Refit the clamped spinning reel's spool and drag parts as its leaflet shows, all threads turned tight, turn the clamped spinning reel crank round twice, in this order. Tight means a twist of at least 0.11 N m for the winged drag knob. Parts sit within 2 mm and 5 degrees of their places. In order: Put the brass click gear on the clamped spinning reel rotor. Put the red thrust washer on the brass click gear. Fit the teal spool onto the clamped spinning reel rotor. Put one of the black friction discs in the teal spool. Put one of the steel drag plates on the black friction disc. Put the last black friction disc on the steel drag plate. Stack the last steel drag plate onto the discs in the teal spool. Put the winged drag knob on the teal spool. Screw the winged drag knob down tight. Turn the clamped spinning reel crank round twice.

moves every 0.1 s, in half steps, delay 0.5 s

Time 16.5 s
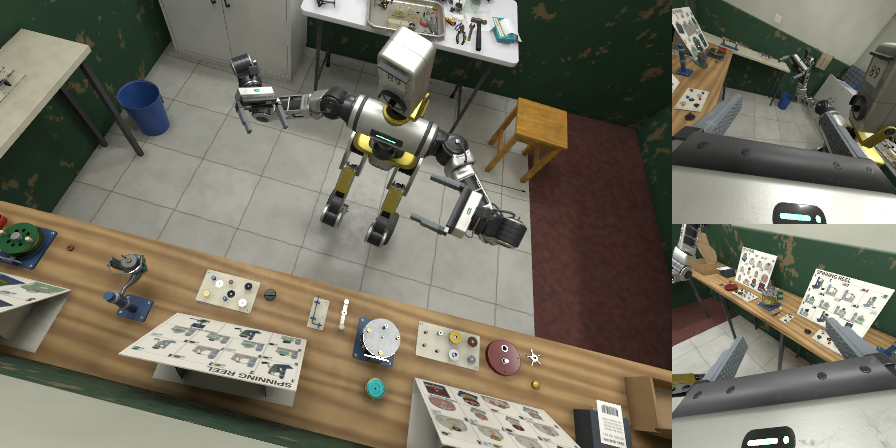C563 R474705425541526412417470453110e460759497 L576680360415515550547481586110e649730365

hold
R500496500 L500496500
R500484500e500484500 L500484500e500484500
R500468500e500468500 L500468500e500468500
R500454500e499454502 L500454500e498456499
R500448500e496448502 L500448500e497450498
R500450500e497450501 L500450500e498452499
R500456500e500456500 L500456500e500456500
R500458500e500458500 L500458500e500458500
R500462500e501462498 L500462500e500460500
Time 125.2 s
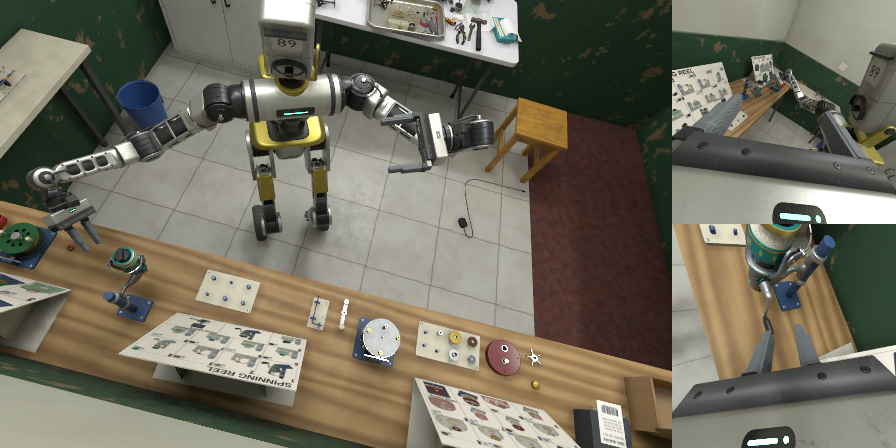C563 R351758345543566438471445422030e376744430 L547655376402515490488481597110e604705423

R521528471
R518520476
R512516484
R507512497
R503510507
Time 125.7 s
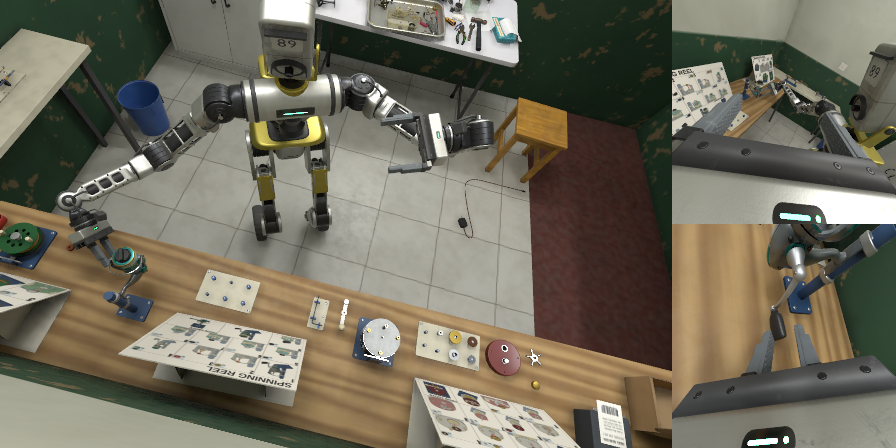C563 R356778339547557433484431430030e382750426 L547655376402515490487481597110e604705423

R500506507
hold
hold
R500500500500500500478
hold
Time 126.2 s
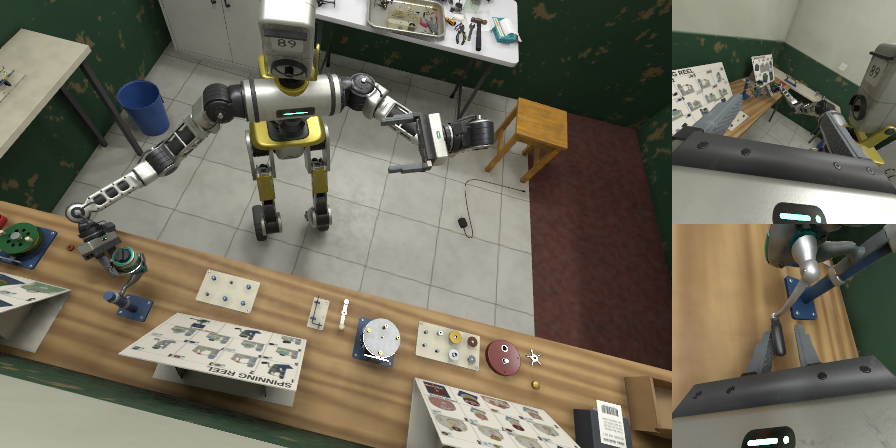C563 R359783335547557433484431429030e384751424 L547655376402515490487481597110e604705423

hold
hold
hold
R499500494500500500495
R498500485
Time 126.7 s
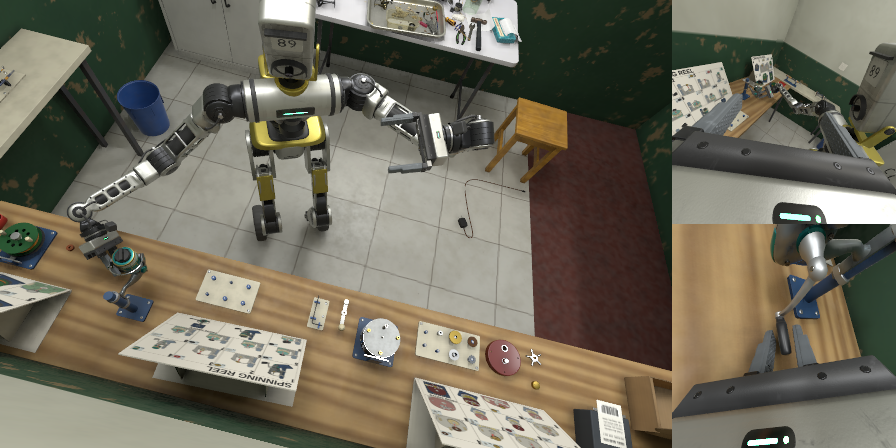C563 R359783336547557433484431430013e384752425 L547655376402515490488481597110e604705423

R494496472
R493492462
R490480456
R489468450
R489454453
R493444462
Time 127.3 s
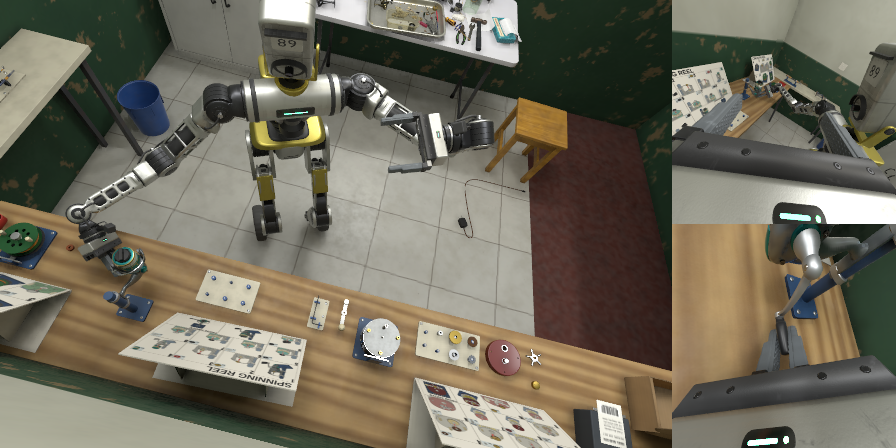C563 R359783333547557433483431430012e383749421 L547654376402515490488481597110e604705423

R496438476
R499432490e496488495
R503432507
R506434520
R509444534
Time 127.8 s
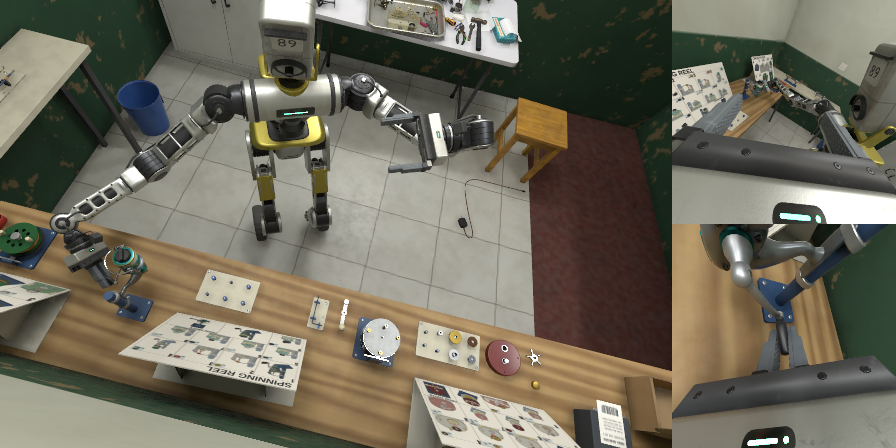C563 R356773322547557433483431429012e381738410 L547655376402515490487481597110e604705423

R513450546
R516464557e500532545
R516478564e506538546
R517494567e510540549
R517510567e514540549
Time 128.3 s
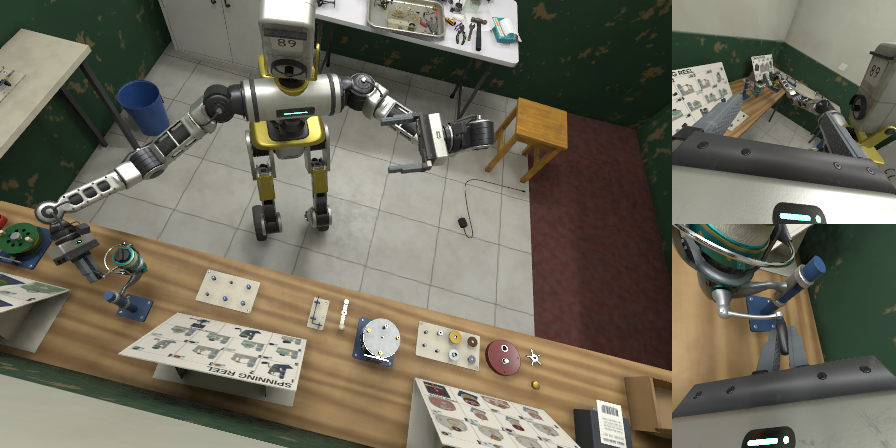C563 R357756325547558433483431429012e379739414 L547655376402515490488481597110e604705423

R516528564e521540546
R514542556
R512556545
R509564531
R504572517
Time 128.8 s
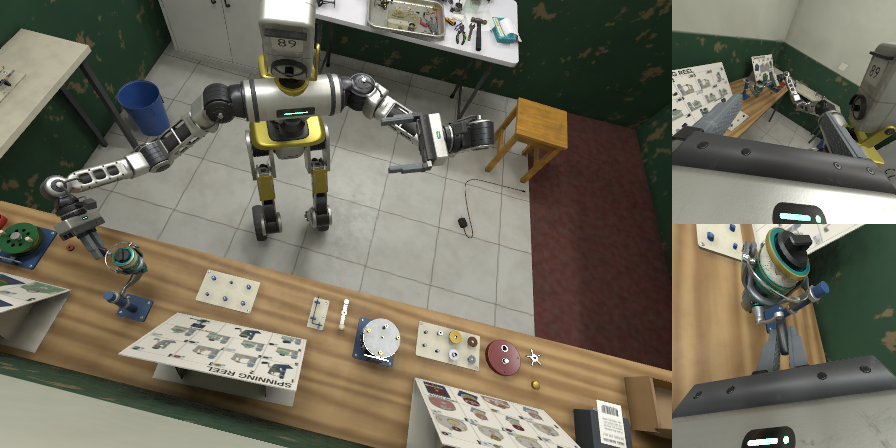C563 R361752341546557432483431430012e381749427 L547654376402515490487481597110e604705423

R502574501
R496570483e514512490
R493562470
R492552457
R488540448
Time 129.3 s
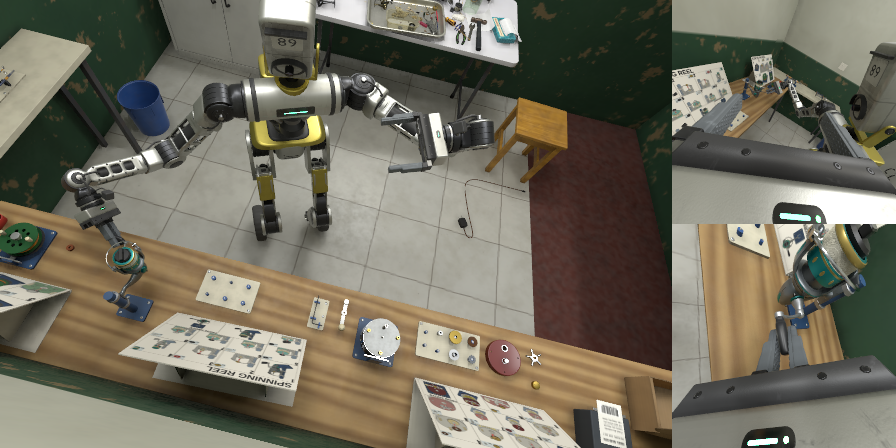C563 R363766352547557433484431430012e387757436 L547654377402515490488481597110e604705423

R486528439
R487514435
R487500435
R487486435
R488470440
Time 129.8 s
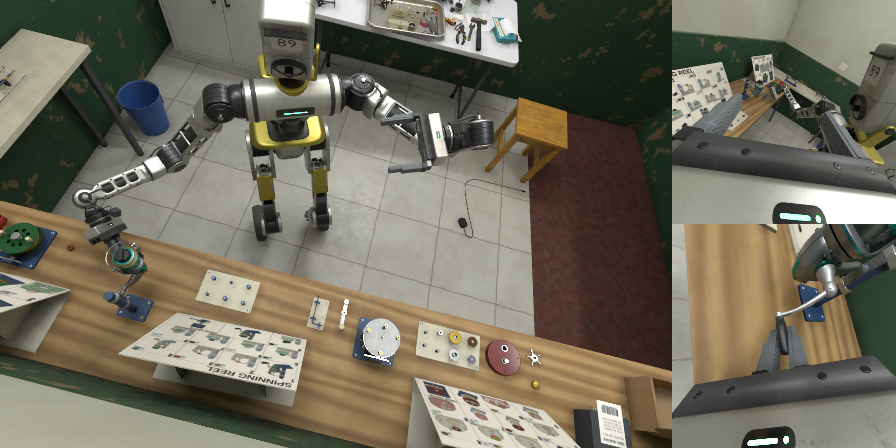C563 R361781343548557433483431429012e387756429 L547654376402516490487481597110e604705423

R490458449
R492448460
R495440471e496468472
R500436486e499486487
R503432499
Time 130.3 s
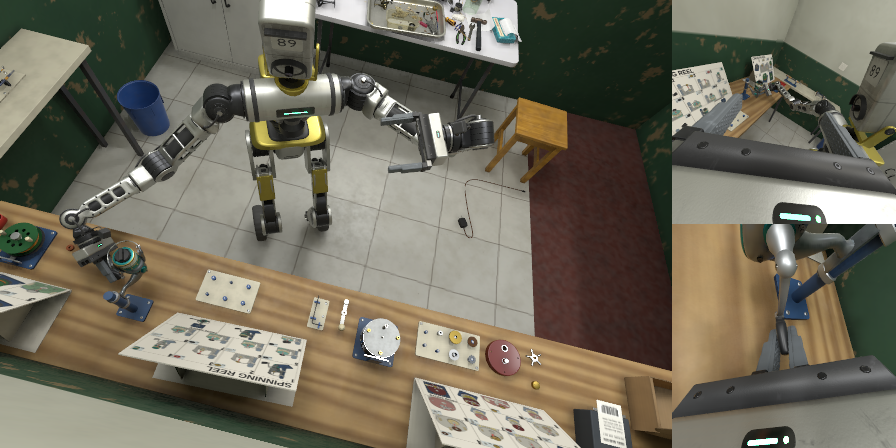C563 R357779327547557433483431430012e383744413 L547654376402515490487481597110e604705423

R507436516
R510438530
R513448543
R515458555e502532539
R517474563e508538540
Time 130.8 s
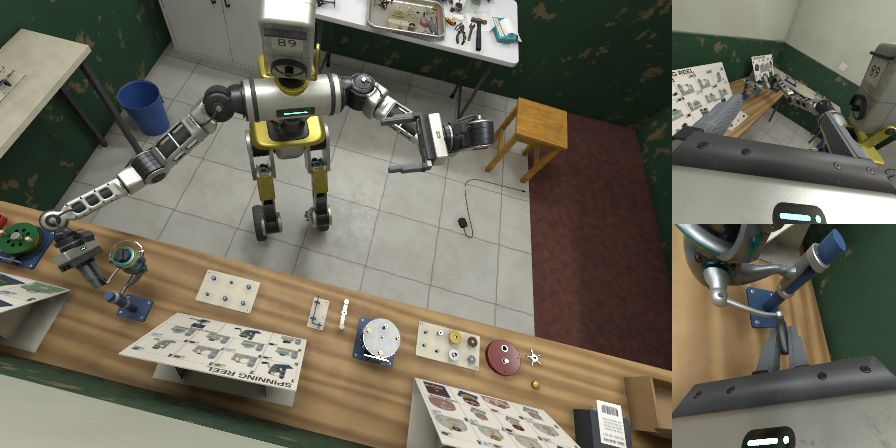C563 R356764321547558433483431429012e382737408 L547655376402516490487481597110e604705423

R518490566
R518506566
R518522566
R517540560
R514552549
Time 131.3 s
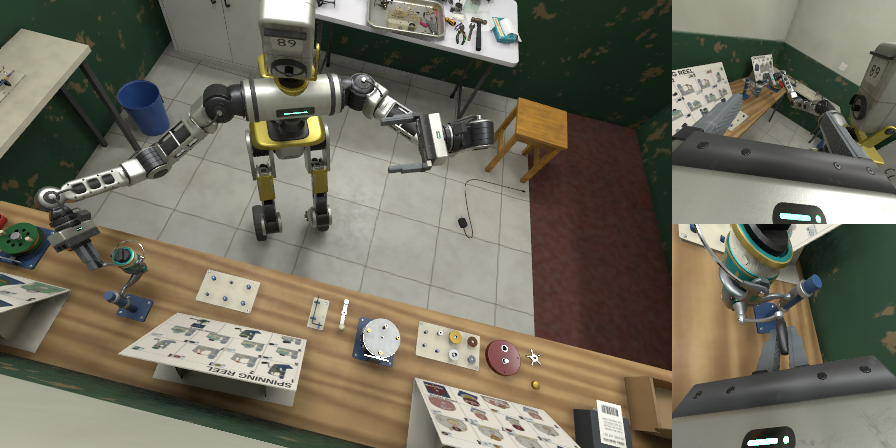C563 R359751333546557432483431430012e381745418 L547654376402515490488481597110e604705423

R511562535e528534527
R506570520e526530519
R502574504e521520511
R497574489e513512501
R495564473e507502488
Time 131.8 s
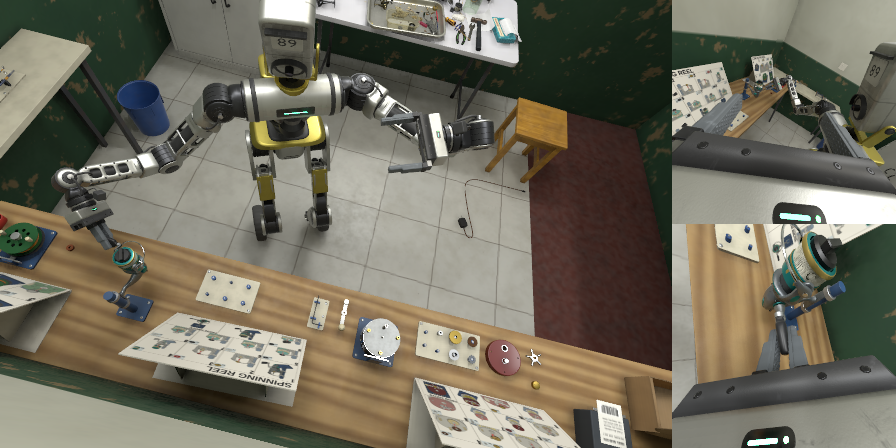C563 R362757349547557432483431430012e386755430 L547654376402515490488481597110e604705423

R492556460e500494474
R489544450e493484462
R487532442e489476453
R488520443
R490508449
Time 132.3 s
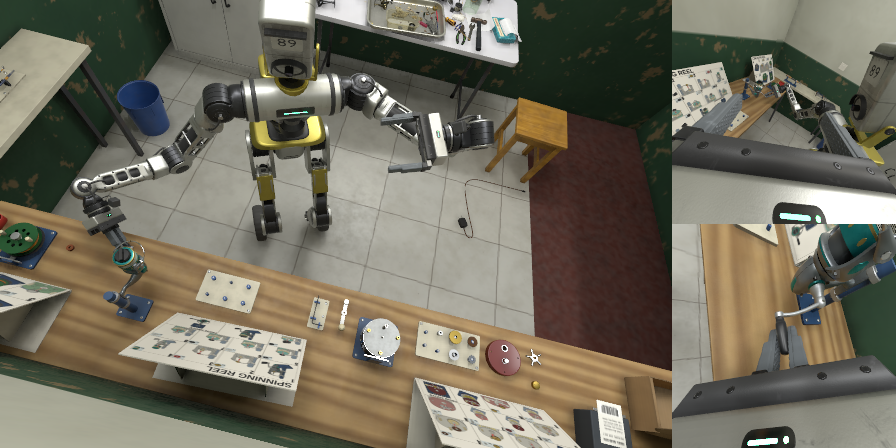C563 R362776349547557433484431429012e391760432 L547655376402516490487481597110e604705423

R492500460
R496498469
R497498482
R500502493
hold
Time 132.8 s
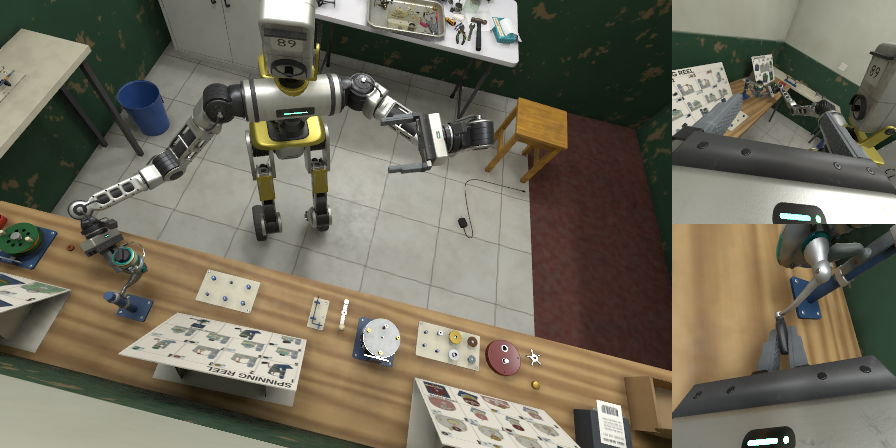C563 R359783335547557433483431430012e388753420 L547654376402515490487481597110e604705423

hold
R503504499502500501518
hold
hold
hold
